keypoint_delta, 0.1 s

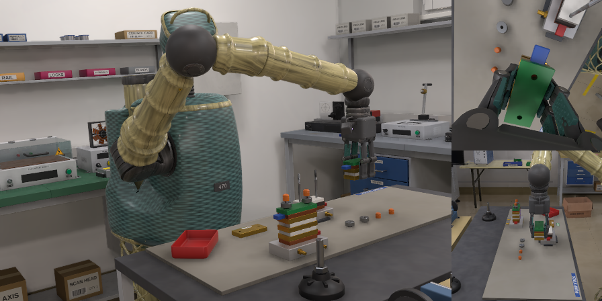R 346 287 1404, 0 100 1, -56 -1 83, 40. Camera 410, -1 15 99, 100 6 0

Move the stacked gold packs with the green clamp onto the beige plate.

R506543502479500534524501468
